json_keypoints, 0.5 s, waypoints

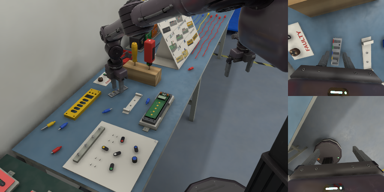R 403 -186 867, 0 0 -100, 0 -100 0, 110. L 555 375 804, 0 0 -100, -90 -43 0, 44. Base. Camera -353 550 1493, 74 -25 -63, -33 -94 -1
{"right": {"points": [403.4, -185.8, 986.8, 403.2, -121.0, 866.8, 403.2, -251.0, 866.9]}, "left": {"points": [555.1, 374.8, 923.7, 525.7, 360.9, 803.8, 583.8, 388.2, 803.6]}, "base": [0.0, 0.0, 0.000]}

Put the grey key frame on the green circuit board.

{"right": {"points": [403.2, -186.5, 986.6, 403.0, -121.5, 866.6, 403.0, -251.5, 866.6]}, "left": {"points": [556.5, 374.5, 911.8, 527.4, 360.9, 791.8, 585.5, 388.2, 791.8]}}
